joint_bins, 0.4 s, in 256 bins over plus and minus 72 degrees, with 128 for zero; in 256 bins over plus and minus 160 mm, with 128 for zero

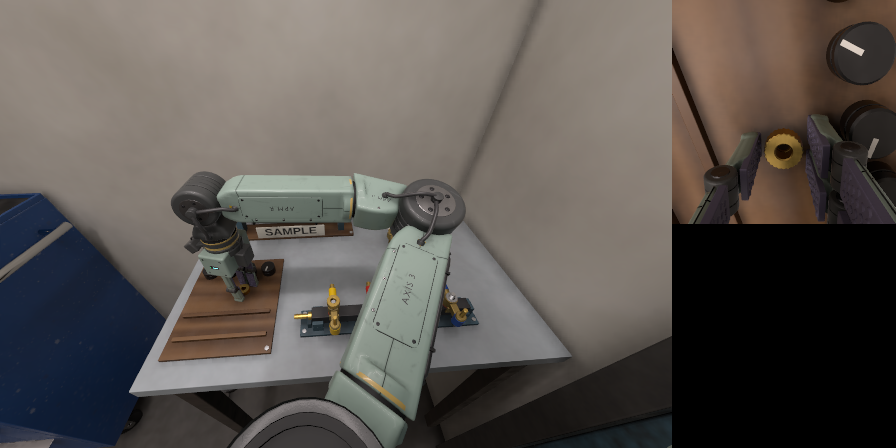R joints 51 104 -78 124 -71 92 13, 595 89 20, 0 0 -100, 88 -48 0, 32. Torso joints 586. Base. Camera 237 -26 468, 73 -23 -64, -30 -95 0

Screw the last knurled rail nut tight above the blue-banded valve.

128 128 128 128 128 128 128 38 128 128 128 128
